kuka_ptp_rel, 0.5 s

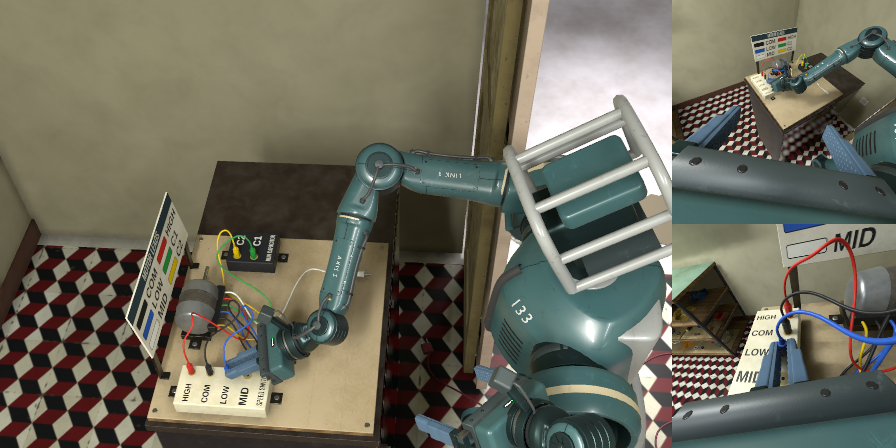R joints 97 8 -124 88 22 -55 -68, 620 24 53, 87 18 -47, 21 -98 1, 10. L joints 38 75 47 143 -52 95 27, 225 239 372, 67 -53 -52, -67 -74 -11, 110. Torso joints 444. Base. Camera 278 816 1398, 10 -65 -75, -99 -9 -5

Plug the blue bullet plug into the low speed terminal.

R: PTP_REL {A1 0.01, A2 0.03, A3 0.07, A4 -0.04, A5 0.06, A6 0.03, A7 -0.10}
R: GRIP(21.2)
L: PTP_REL {A1 0.00, A2 -0.19, A3 0.12, A4 0.10, A5 0.01, A6 0.15, A7 0.07}
